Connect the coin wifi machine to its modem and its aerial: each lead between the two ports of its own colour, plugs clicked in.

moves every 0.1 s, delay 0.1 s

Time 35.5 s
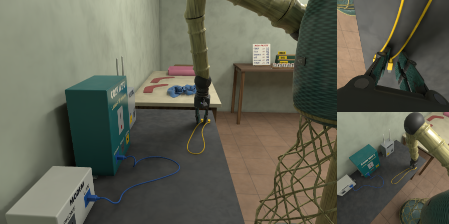C519 R549621566504599516403500523025e532451521

R501500500500500500490
R500500500500500500492
R500500500500500500492
R500500500500500500494
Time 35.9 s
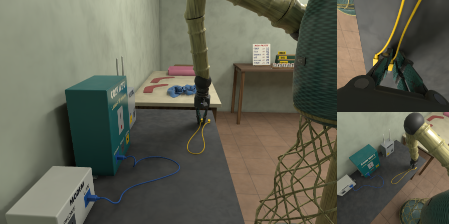C519 R549621566504599516403500523012e532451521

R500500500500500500494
R500500499500500500494
hold
hold
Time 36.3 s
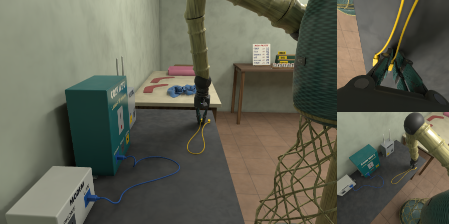C519 R549622566504599516403500523012e532451521

hold
R499490499499499501500
R497479497498498502500
R493475492494495504500e516467525
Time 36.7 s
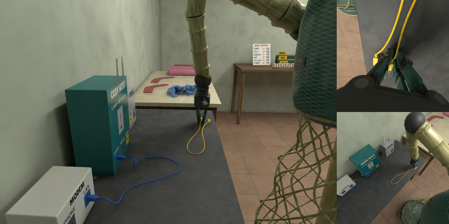C519 R548617565502599515402499521012e535445522

R489477488491491506500e518467537
R485480485489489507500e518471539
R482483482488489508500
R480486479488489509500
